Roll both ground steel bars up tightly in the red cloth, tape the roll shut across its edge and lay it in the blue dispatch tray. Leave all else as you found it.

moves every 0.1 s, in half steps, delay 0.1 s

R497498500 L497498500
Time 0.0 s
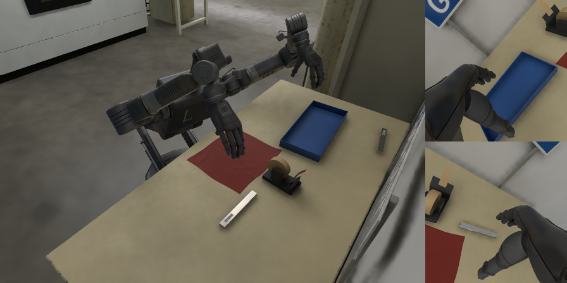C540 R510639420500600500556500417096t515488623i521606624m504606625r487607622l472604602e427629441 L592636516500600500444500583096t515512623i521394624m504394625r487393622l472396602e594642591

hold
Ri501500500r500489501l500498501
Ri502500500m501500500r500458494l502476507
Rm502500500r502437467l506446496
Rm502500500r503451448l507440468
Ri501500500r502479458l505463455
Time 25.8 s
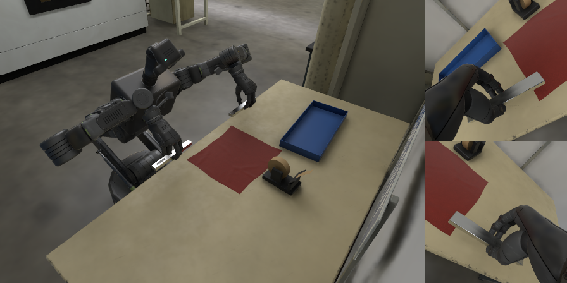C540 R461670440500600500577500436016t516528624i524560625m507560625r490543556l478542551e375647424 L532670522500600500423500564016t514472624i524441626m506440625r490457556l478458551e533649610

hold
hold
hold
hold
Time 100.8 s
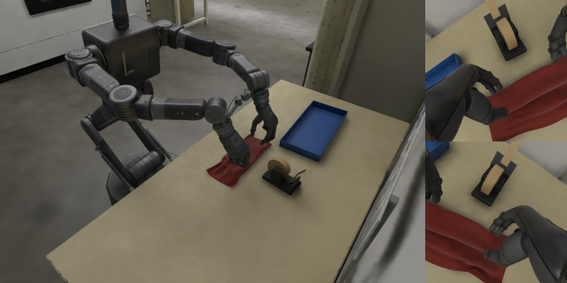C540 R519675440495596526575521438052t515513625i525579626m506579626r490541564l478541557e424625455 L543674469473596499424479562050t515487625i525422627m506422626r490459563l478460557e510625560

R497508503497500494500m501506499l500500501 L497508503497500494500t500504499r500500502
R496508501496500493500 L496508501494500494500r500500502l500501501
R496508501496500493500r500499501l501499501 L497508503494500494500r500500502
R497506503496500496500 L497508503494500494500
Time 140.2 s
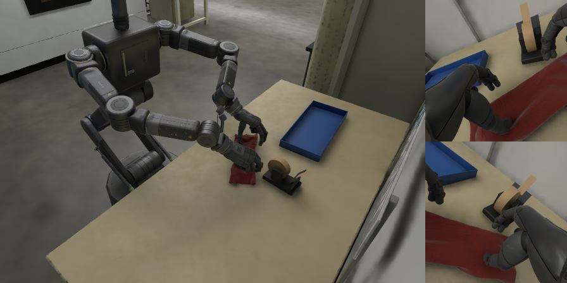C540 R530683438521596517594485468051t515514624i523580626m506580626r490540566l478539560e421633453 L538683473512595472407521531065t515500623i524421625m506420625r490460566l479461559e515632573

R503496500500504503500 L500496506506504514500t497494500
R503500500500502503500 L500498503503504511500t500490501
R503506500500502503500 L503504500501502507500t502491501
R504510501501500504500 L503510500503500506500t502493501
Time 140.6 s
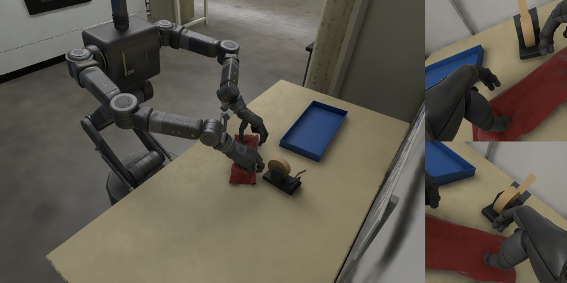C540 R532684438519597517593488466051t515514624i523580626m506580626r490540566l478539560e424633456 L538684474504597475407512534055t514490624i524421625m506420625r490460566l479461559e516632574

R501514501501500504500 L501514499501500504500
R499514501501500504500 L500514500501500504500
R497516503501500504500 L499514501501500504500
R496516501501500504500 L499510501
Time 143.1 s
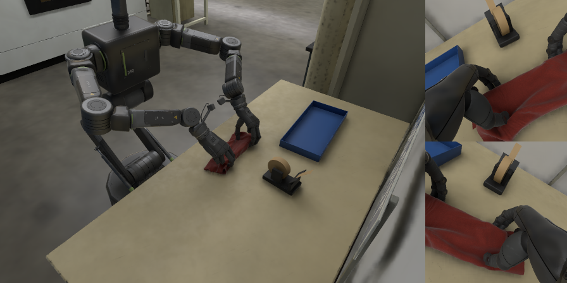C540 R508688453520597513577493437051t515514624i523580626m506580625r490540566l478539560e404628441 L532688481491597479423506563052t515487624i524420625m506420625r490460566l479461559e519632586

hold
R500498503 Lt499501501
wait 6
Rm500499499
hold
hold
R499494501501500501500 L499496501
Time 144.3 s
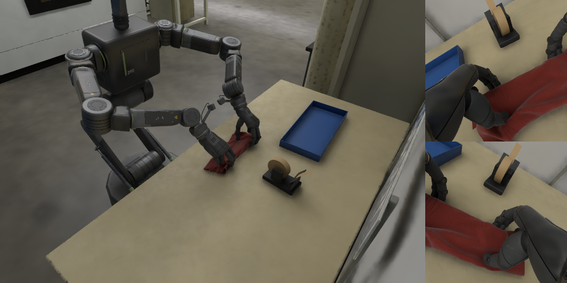C540 R508688453520597513577493437051t515514624i523580626m506580625r490540566l478539560e404628441 L532688481491597479423506563051t515487625i524420625m506420625r490460566l479461559e519632586

R500486500504500504500 L499488499503500503500
R503476500504500507500 L500478497504502507500t500501499
R501468501504500507500 L499468499504502507500
R496464504506500506500 L494464506506500506500t500499500
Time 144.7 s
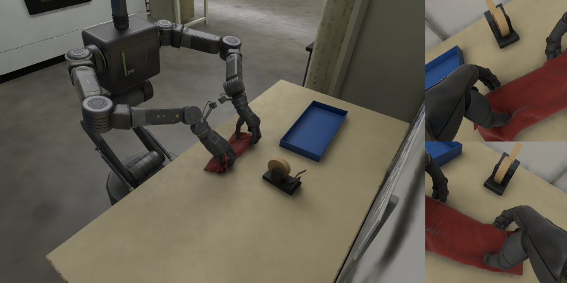C540 R509684453516597516577498436051t515514624i523580626m506579625r490540566l478539560e405626442 L532685480487597481423502564052t515487624i524420625m506420625r490460566l479461559e519630585

R486476511m500500501 L486474511
R480492514m500501501 L480490514
R486506511 L486506511
R493512504 L494512506
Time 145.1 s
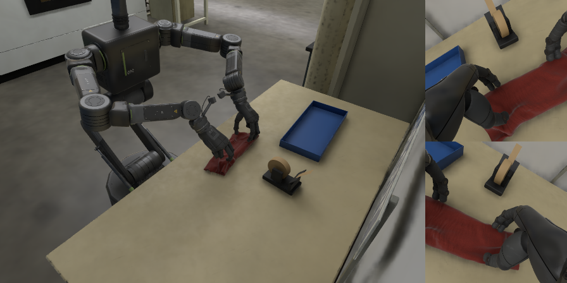C540 R506682455515597518577500436051t515514624i523580626m506580625r490540566l478539560e404625441 L529682483486598483423500564051t515486624i524420625m506420625r490460566l479461559e519629586

R500510500 L500510500
R503504497 L503504497e500496494
R504504496 L504504496
R506504494 L506504494
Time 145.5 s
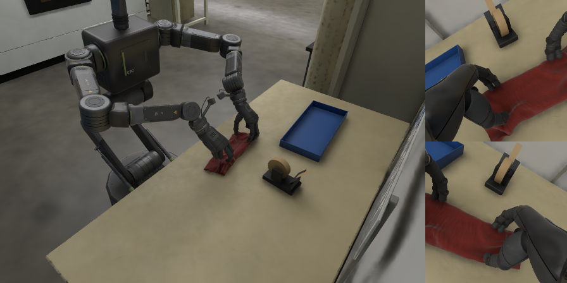C540 R507683455515597517577499436050t515514624i523580626m506578625r490540566l478539560e404625441 L530683482486597482423501564050t515486624i524420625m506422624r490460566l479461559e519628586

R506504494501500504500m500503501 L506504494501500504500m500497501
R508504494 L507504493
R508504494504500504500m500504501e514494506 L507504493504500504500m500495502
R507506493504500504500m500505501 L508504491504500504500
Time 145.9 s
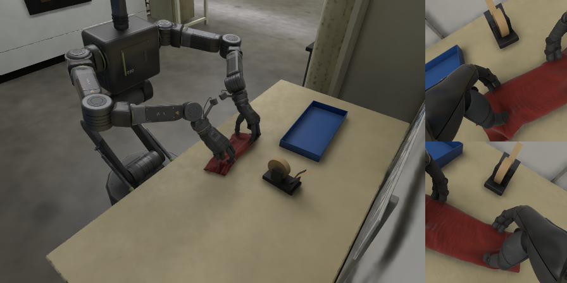C540 R508683453514597518577501436050t515514624i523580626m506577624r490540566l478539560e406625442 L531684481484597484423498563051t515487624i524420625m506419625r490460566l479461559e519629584

R507506493504500504500m500506502 L508500491504500504500m499500500
R507508493503500506500 L508500494m500501499
R507512493503500506500m500507503 L508502494503500503500
R506514494504500507500m500508503 L508504494504500504500m500501500
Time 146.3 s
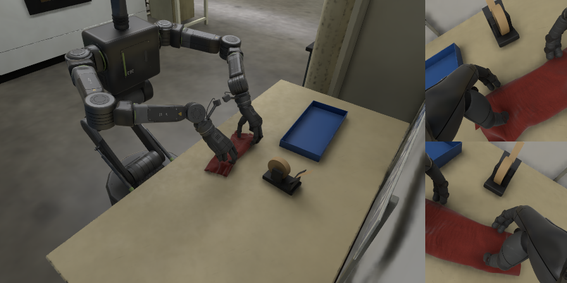C540 R510683452511597520577504436050t515514624i523580626m506577624r490540566l478539560e408624443 L533684479482597486423495563051t515487624i524420625m506419625r490460566l479461559e518629581

R503518494507500507500m500508503 L507506493504500507500
R501518496509500508500 L503506494504500507500
R503504497506500506500m500498500 L501504499503500506500
R500502500504500504500m500496499 L499502501503500503500
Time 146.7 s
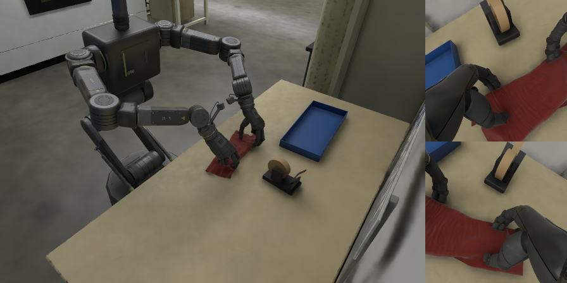C540 R511686451506597524577511437054t515514624i523580626m506585627r490540566l478539560e410625444 L534686478477597489423489563051t515487624i524420625m506420625r490460566l479461559e518629578

R497504503503500503500m500496498 L497502503503500503500
R497504503503500503500i501500500m500497499 L496502501503500503500
R496502504 L497502503503500503500
Ri501500499m500499500 L496500504
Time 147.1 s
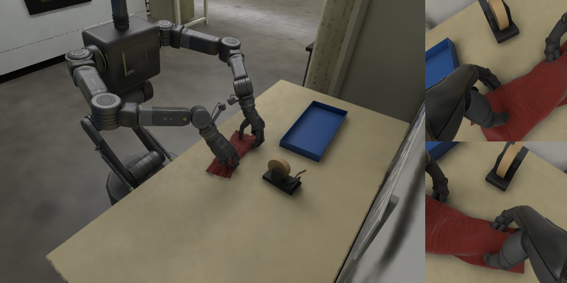C540 R511687451505596526577513437052t515514624i524580626m506581626r490540566l478539560e411626445 L534687479475596491424486563051t515487624i524420625m506420625r490460566l479461559e517629578

R494498503
R496498501
Ri499500500 Lm501500500
hold
hold
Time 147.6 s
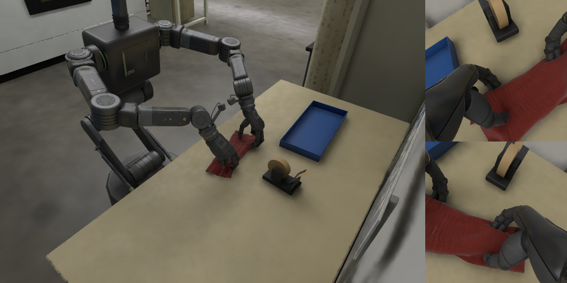C540 R511687451505596526577513437052t515514624i523580625m506581626r490540566l478539560e411626445 L534687479475596491424486563051t515486624i524420625m507420625r490460566l479461559e517629578

Rm500499499
Rm500498499 L499496499501504499500i500499500
L499494499503512497500
L500490497506518497500m499500500
L500486497507520496500
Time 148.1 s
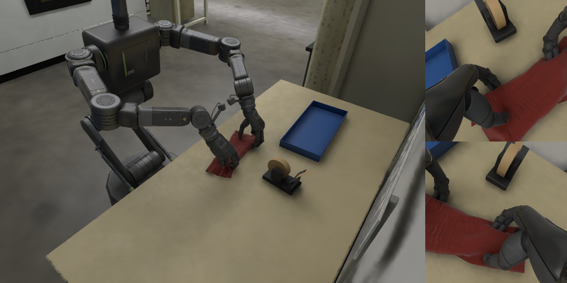C540 R511687451505596526577513437051t515514624i523580625m506580625r490540566l478539560e411626445 L534686479476597495428486568052t515486624i524420625m507420625r490460566l479461559e517629577

L493478501506518497500
Rm499499500 L479468507e503480503
Rm499499501 L465470519e507478518
L451482530
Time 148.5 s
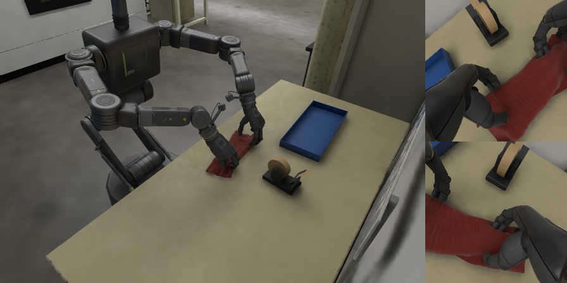C540 R511687451505596526577513437051t515514624i523580625m506580625r490540566l478539560e411626445 L531681480477597499433485573052t515486624i524420625m506420625r490460566l479461559e518625578

L452500531
L466510523
Rm501499500 L480514511
L492510506
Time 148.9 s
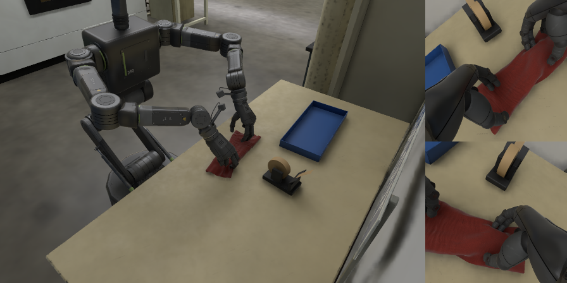C540 R511687451505596526577513437051t515514624i523580625m506580626r490540566l478539560e411626445 L524683484477597499433485573052t515486624i524420625m506420625r490460566l479461559e519626582

Rm501499499 L499506501
L506502497
L511500494
L517496491
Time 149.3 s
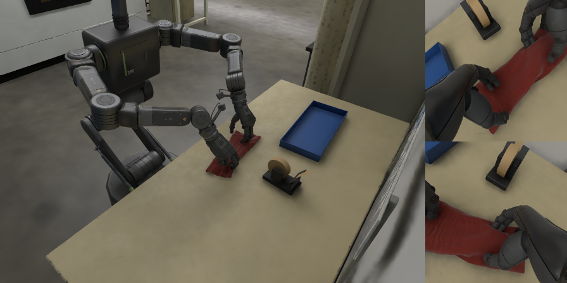C540 R511687451505596526577513437051t515514624i523580625m507580625r490540566l478539560e411626445 L525684484477597499433485573052t515486624i524420625m506420625r490460566l479461559e519626582

L521496490
Rm499499500 L521496487
R499496499499496501500t500499500m499500500 L520498489
R499492496499490504500 L518500490m500498500
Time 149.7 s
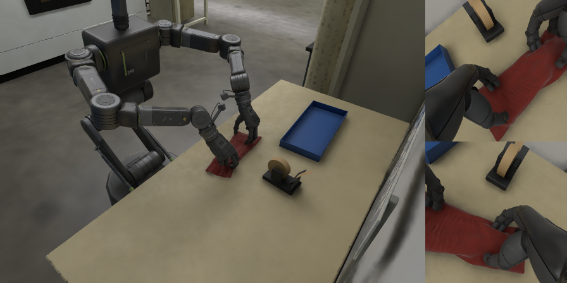C540 R510687451504597526577514438051t515514624i523580625m506580625r490540566l478539560e411626445 L529684482477597499433485573051t515486624i524420625m506421625r490460566l479461559e518627579

R499488496497484506500m500501500 L514498494m501497500
R497486494496480507500 L507494496
R492480500494482506500 L494488503
R482470510 L482482510m500499501
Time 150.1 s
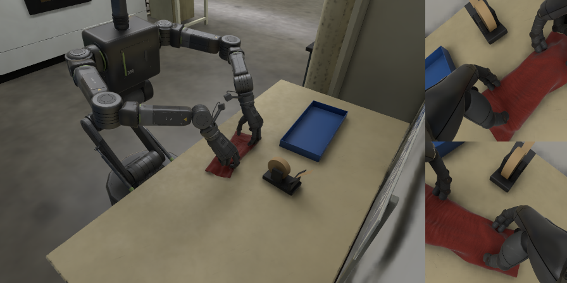C540 R510685450497597523583516447052t515513624i523580625m506580625r490540566l478539560e412625445 L531683480477597499433485573052t515486624i524420625m507419625r490460566l479461559e518627578

R472468520499496501500 L473482516m499501500
R469480523500498500500 L466488517
R475494520 L472496514m500501500e504492510
R486500511e491494494 L483500509
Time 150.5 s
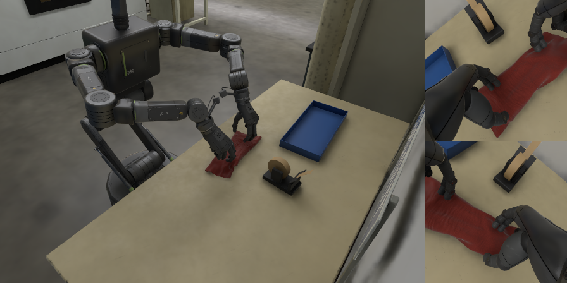C540 R505681454496597523584515449052t515513624i523580625m506580625r490540566l478539560e407623442 L525681484477597499433485573052t515487624i524420625m506420625r490460566l479461559e519625582

hold
L499498501
R499498501
hold
hold
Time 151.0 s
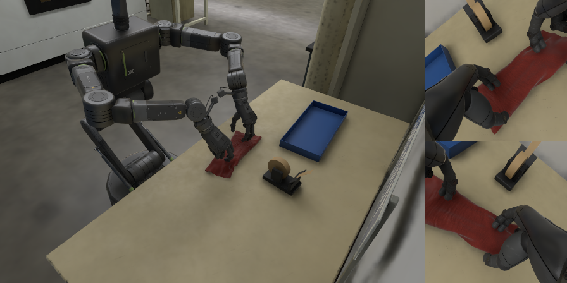C540 R504681454496597523584516449052t515513624i523580625m506580625r490540566l478539560e407621442 L525681484477597499433485573052t515487624i524420625m507420625r490460566l479461559e519625582

R504502496t500499500i500502500m500501500 L493502504t500502500i500499500m500499500
R510508493 L490508507
R507512496m500501500 L490512507i500499500
R503510500 L496512504m500499500
R500506500 L497508500
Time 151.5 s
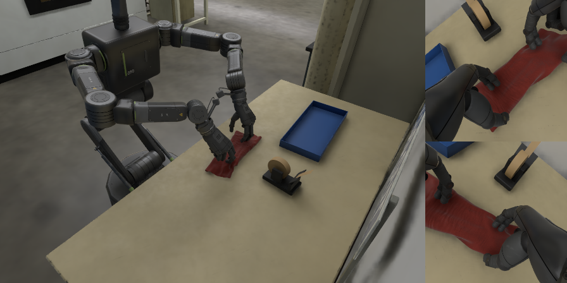C540 R506683453496597523584516449054t515512624i523582625m506581625r490540566l478539560e409623443 L524683485477597499433485573054t515488624i524419625m507419625r490460566l479461559e519626583

R500504500 L500504500
R500502500 L504500496
R500502500m500502501 L510498493
R503502500 L516498490
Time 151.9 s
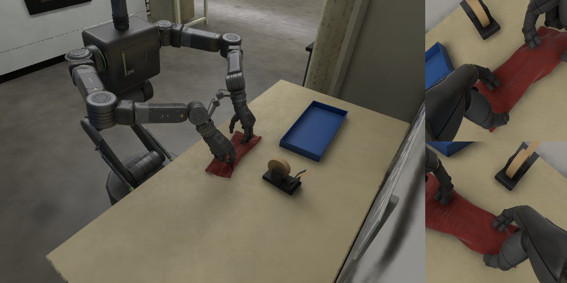C540 R506684453496597523584515449054t515512624i523582625m506580624r490540566l478539560e409623443 L524684484477597499433485573055t515488624i524419625m507418625r490460566l479461559e519626582

R504502499 L517498489
R504500499m501504501 L518498487
R504500499 L520498486
R504502499m500505502 L521498487
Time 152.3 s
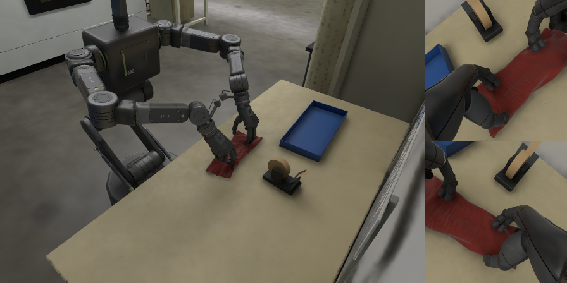C540 R507684453496597523584515448054t515512624i523582625m507580625r490540566l478539560e410623444 L528684482477597499433485573054t515488624i524419625m507420625r490460566l479461559e518627579

R504502499 L518500490m500497500
R506502497499500499500 L516500490499500499500
R507506496497500497500m500505501 L513502493497500497500m499496501
R506510497497500494500m500505501 L508506494496500496500m499495501
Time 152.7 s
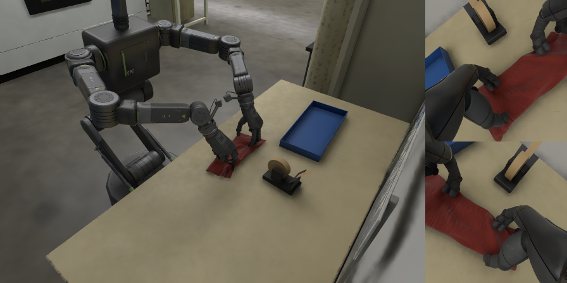C540 R509684452497598522584514448054t515512624i523582625m506581625r490540566l478539560e411624444 L532684479477597499433485573053t515488624i524419625m507421624r490460566l479461559e517627577

R503514497496500493500 L506512497494500494500m499494502
R500512497496500490500m500499499 L503516500491500492500m500493502
R500512500494500489500m500497499 L500520503490500490500
R500514500493500487500i500499501 L499524504490500490500m500490503
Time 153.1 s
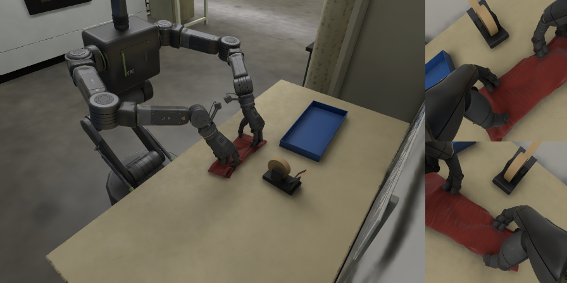C540 R510686451502598519585508448056t515512624i523583625m506584626r490540566l478539560e409626444 L533685478482598493433493574052t515488624i524419625m506423624r490460566l479461559e518629579

R500512500491500489500 L499526504491500492500m500488503
R499510501493500490500 L499526504494500494500m500486504e501508510
R499504501496500493500 L497528506m500486503
R500504500 L499528504500500500500m500486503
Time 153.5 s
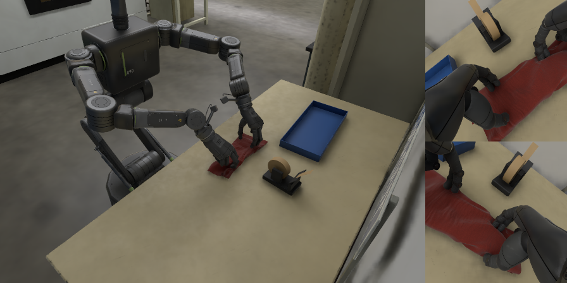C540 R510689451510598514585499448055t515512624i523583626m506582625r490540566l478539560e407628443 L533685478488598487433502574053t515489624i524419625m506422625r490460566l479461559e518629581

Ri501498500 Lm500485502
Lt501500500
Lm500484502
hold
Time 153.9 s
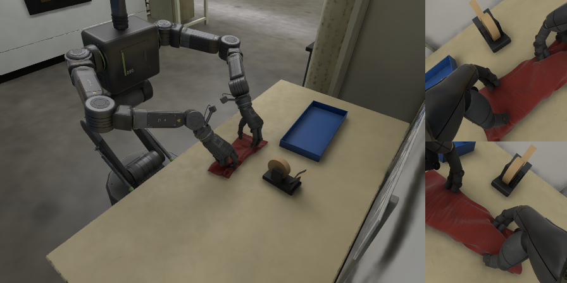C540 R510689451511598514585497448055t515512624i524582626m507582625r490540566l478539560e407628443 L533685478488598487433502574053t515487624i524419625m506421625r490460566l479461559e518629581

Rt501499500i500498499 Lt501501501m500484502
hold
Lm500484502
Lt501502501
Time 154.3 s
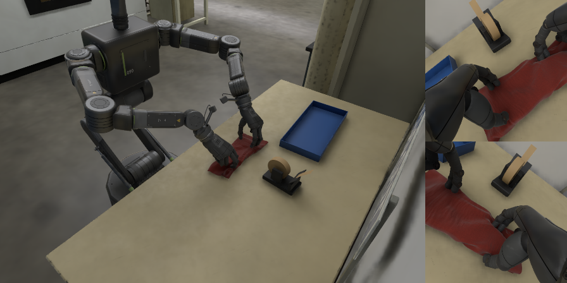C540 R510689451511598514585497448056t515511624i524582625m507582625r490540566l478539560e407628443 L533685478488598487433502574053t515486624i524419625m506419625r490460566l479461559e518629581

L500520503t501506501i500497500m500481502
Rt500501500 L500504503t501507501
Ri499498500 L506494500499498499500t501508500m499480501
Rt499501500m499501501 L517488494496498496500t501507500
L525488486t500500499m499493500
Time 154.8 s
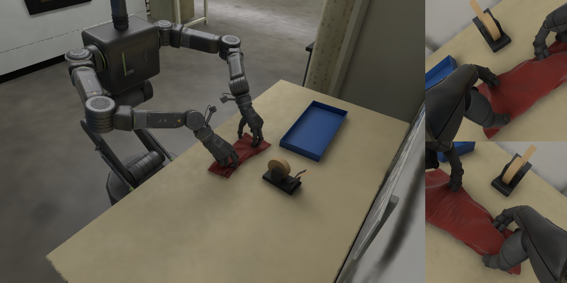C540 R510689451511598514585498448056t516510624i523582625m507580625r490540566l478539560e407628442 L534685478489598487432502574068t516493625i524416625m506403627r490460566l479461559e518629581

R496500501 L525496480500500500500t499498500m500509500
Rt499502500m499503501 L518510484504500504500m501515499
Ri501498501m500503501 L504520496507500507500t499498500m501513499
Rt499502500m500503501 L489518509506500506500
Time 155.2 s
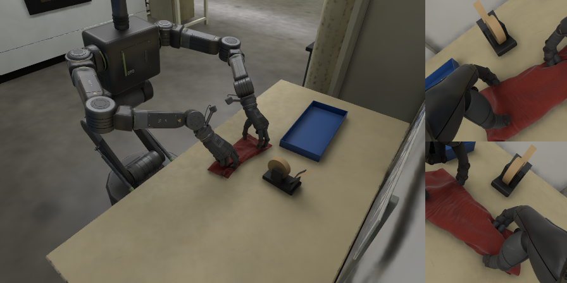C540 R510689451511598514585498448056t515511624i523582625m506581625r490540566l478539560e407628442 L539685474488598487432501574063t515492625i524416625m506411625r490460566l479461559e517629577

Rm500503501 L473516521506500506500t500497500i500503500m500501500
L468516527506500506500t501492499i499507500m499504500r500500497l500500498
Rt500502500 L468516530t501486499i499509500m499508500
R497500500499500499500m500501500 L476514521511500508500t501487498i499508499m499510500r500500497l501500497
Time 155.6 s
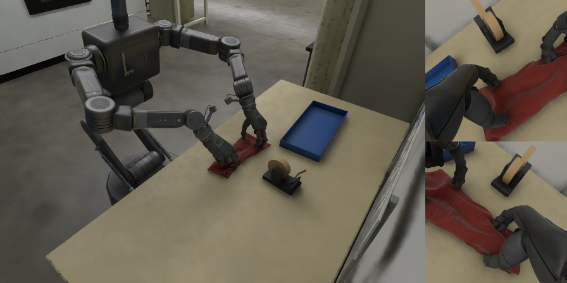C540 R510689451511598514585498448055t515512624i524581626m506582625r490540566l478539560e407628442 L535685477486598488432499574055t515486624i523421625m507411624r490460564l479461558e518629580

R493498499497500494500i500499499 L487510510518500515500t500491499i500507499m500510500r500500497e494490477
R493494496500500500500m500499500 L497508500524500521500t500497500m500508501r500500497l501500498e489486455
R499492496506500508500 L500508497524500521500t499501501r500500497l500500498
R504490499511500520500t500502500 L499508499518500518500r500500499
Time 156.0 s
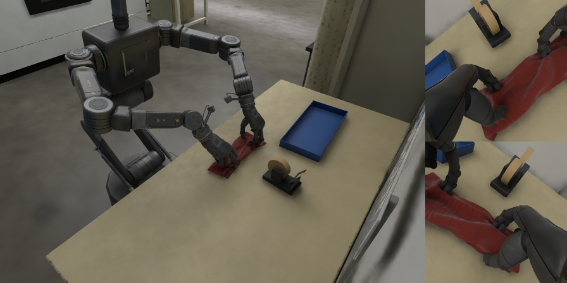C540 R509688450512598513585497448053t515513624i524581625m506582625r490540566l478539560e406627442 L534685478478598498433486573035t516475623i523429624m507422623r490460561l479461555e517626574

R507488499516500524500t500508499i500496500m500497499r500500498l500500499e540480520 L500508500513500513500t500504501i500497501r500500502l500500501
R508488497516500524500t501514499i499493500m500494499r500500497l501500497 L500510500509502508500t500504501m500500503r500499504l500501503
R507490496513500521500t501515498i499492500m500493499r500500497 L500510500t500504500i501497501r500500503l500500505
R507492496510500518500t501512498i499491499m500493499r500500497l501501497 L500512500500500500500t500499500i501500501m500501503r500500504
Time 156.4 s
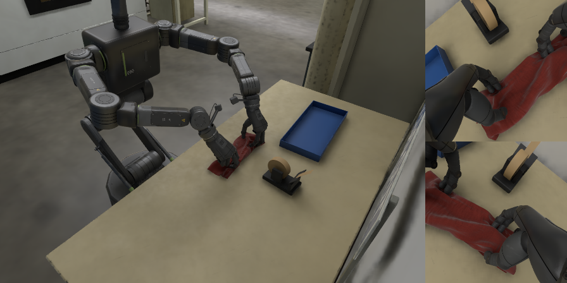C540 R510687450497597523584515448041t516522624i523578625m506577625r490540564l479539558e413624446 L535684477472596505435477572037t515479625i523428625m506427623r490460563l479461557e515626570

R506496497509500514500t500510498i500491499m500494499r500500497 L499516501494498494500t500495499m500497502r500500502
R506498497506500511500i500491499m500495499r500500497l500500498 L497516503491500492500t500490499i500502500m500498501r500499500l500500499
R506500497506500508500t500506499i500493499m500495499r500500497l500500498 L496516504491500492500t501486498i499504499m500500501r500500497l500500497
R506500497503500506500t500505499i500493499m500495500l500500498 L497514503m500500501l501500497
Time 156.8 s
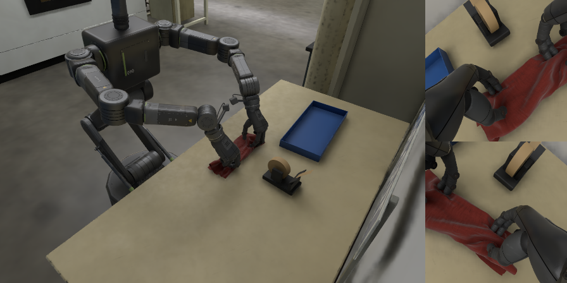C540 R511686449487595528582526449022t516533622i523570625m506569623r490540560l479540555e419625450 L535685477476597500434484573026t515473624i524432625m506431623r490459565l479461559e516627573

R506500497r500501497l500501498 L499514501t501489497i500505499m500502501r500500497l501499497
R503500497497500497500t500504500i500495500m500497500l500501498 L500512500504500504500i500505499m500502501r500500497
R503500497493500490500t500503500i499495500m500497500l500501498 L500510500506500506500t500495499l500500498
R501502499491500486500t500504500i499495500m500496500r499501499 L500510500t500497500i500503500m500500502r499500497l500500498
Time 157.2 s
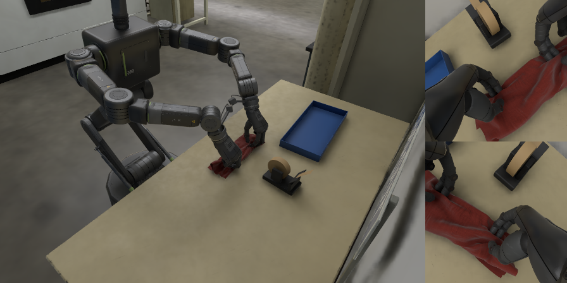C540 R512686449487595528582527449012t516538621i523564624m506565623r490541557l478541552e419625450 L536686476477597499433485573008t517460621i523438623m506437622r491460561l479460555e516627572

R501500499493500487500t500504499i500496499m500496499l500501499 L500508500t500497500m500500502l500500498
R501498499494500489500t500504499i500496499m500496499r500501499 L500506500500500500500i500502501m500500502r500499497l500499498
R503500497496500493500t500504499r500502499 L500506500499500499500t500497499i500502500m500500501r500499498l500499498
R504498499497500494500t499500501i500500501m500500501 L501506499497500497500t500497499i500502500m500500501
